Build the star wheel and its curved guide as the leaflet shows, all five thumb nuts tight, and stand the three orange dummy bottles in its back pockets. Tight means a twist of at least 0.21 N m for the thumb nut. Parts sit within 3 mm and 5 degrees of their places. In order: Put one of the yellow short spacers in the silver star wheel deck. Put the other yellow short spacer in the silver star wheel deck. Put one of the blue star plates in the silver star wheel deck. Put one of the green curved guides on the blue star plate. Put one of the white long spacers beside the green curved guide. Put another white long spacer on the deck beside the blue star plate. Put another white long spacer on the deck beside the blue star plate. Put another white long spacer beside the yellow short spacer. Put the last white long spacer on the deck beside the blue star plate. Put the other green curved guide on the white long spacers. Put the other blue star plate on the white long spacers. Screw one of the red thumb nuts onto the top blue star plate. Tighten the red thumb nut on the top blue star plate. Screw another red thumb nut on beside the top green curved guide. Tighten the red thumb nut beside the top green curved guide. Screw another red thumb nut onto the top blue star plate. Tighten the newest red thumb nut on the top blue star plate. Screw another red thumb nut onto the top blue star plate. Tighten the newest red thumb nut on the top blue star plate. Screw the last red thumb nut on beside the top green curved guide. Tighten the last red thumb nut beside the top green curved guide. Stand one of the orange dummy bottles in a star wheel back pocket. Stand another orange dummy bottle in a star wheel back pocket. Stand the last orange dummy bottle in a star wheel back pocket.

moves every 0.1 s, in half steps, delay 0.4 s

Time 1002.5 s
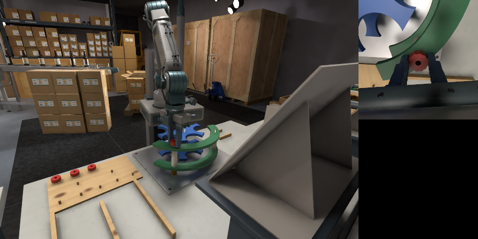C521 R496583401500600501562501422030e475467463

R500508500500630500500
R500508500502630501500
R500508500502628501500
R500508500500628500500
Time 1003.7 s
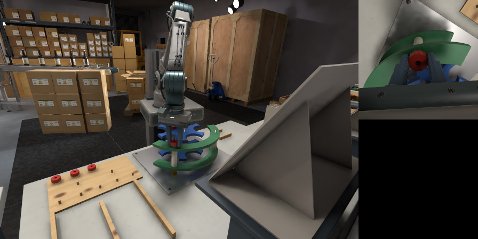C521 R496584401501600501410500544030e499467466

R499510502502628501500e553522503
R499510502502628501500
R499510502502628501500
R501510503502628501500
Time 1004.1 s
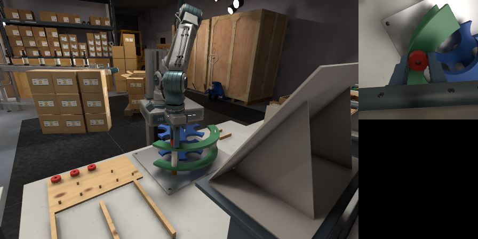C521 R495584401501600501478499598030e508469467

R501510503502620501500
R501510503502578501500
R501510503502532501500
hold
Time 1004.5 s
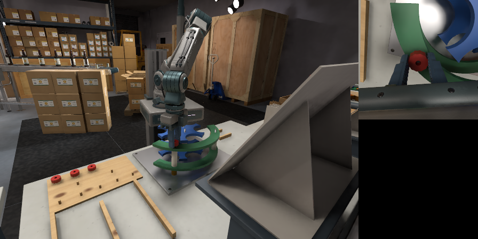C521 R495584400501600501563499578030e518474467

hold
R501510503500496500515
R501510503500488500513
R501510503500446500500
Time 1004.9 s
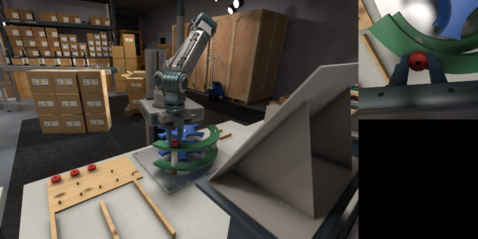C521 R495584400501600501591499541030e524477468

R497508501500402500500
R497506501500378500500
R498506499500374500500
R501508498500372500500
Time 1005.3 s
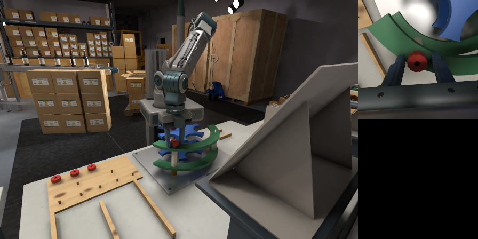C521 R496584401501600501589499546043e524477468

R500508500501372498500
R498506499501372498500
R500506500500374500500
R500508500500374500500
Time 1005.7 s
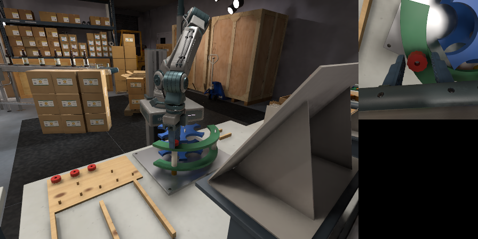C521 R496584401500600501525499597043e516472467

R500508500500372500500
R498508499501372498500
R500508500501374498500
R500508500500374500500e465494496
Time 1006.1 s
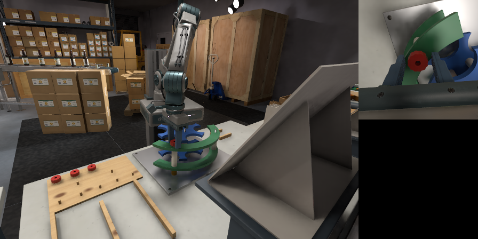C521 R496584401500600501440499580043e506469466

R500508500500372500500e467494497
R500508500500372500500e465496496
R498508499501374498500e461496494
R500508500501374498500
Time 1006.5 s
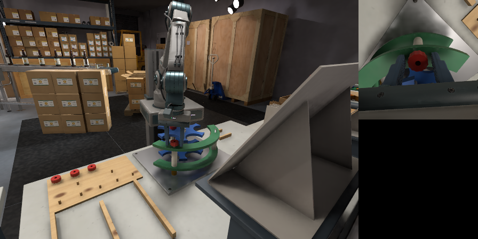C521 R496584401500600502400500504043e497467465

R500508500500374500500
R500508500500372500500
R500508500500372500500
R500508500500374500500
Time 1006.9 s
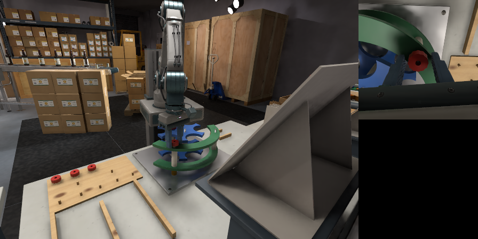C521 R495584401500600502434501425043e490466465

R500508500501374498500
R500508500501374498500
R498508499500380500460
R500508500500420500460
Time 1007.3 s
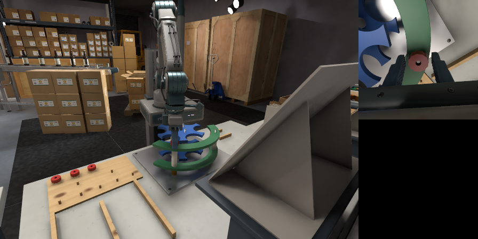C521 R496584401500600501518501402043e482466463

R499508502500464500469
hold
hold
R499508502500552500500
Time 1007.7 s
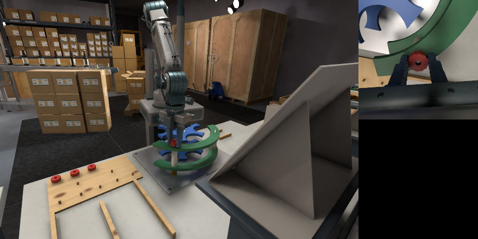C521 R496584401500600501586501448031e474467462

R499508502500600500500
R499508502500628500500
R499508502500630500500
R499508502500630500500
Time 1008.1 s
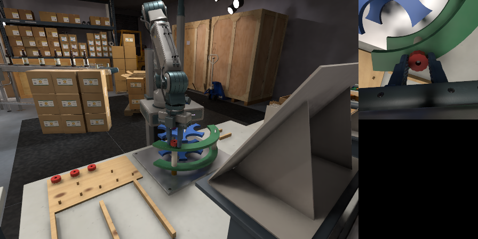C521 R496584401500600501588500453031e472467462

R500508500500628500500
R500508500500628500500
R500508500499628502500
R500508500499628502500
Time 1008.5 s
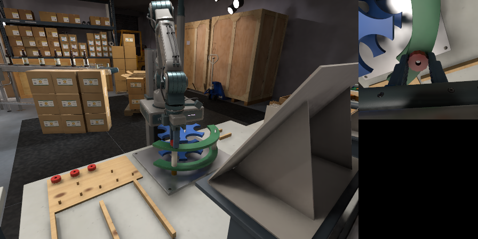C521 R495584401501600501521501402031e479466463

R500508500500628500500e549504508
R500508500500628500500e549504508
R500508500500628500500
R500508500502628501500
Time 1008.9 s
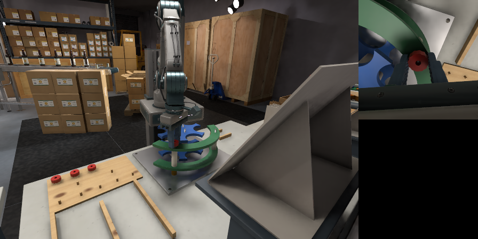C521 R495584401501600501437501422031e487466464

R500508500502624501500
R500508500500602500500
R500508500499580502500
R500508500500566500500
